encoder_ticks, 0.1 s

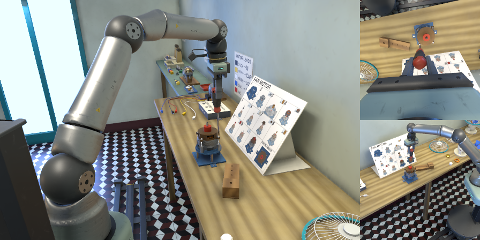R joints 11 38 -26 66 16 79 34, 595 -263 282, 0 0 -100, 93 36 0, 31. Torso joints 506. Base. Camera -439 -409 610, 89 25 -38, 25 -97 -7
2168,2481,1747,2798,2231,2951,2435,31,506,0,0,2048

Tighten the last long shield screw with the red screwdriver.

2190,2473,1786,2800,2207,2947,2163,22,507,0,0,2048
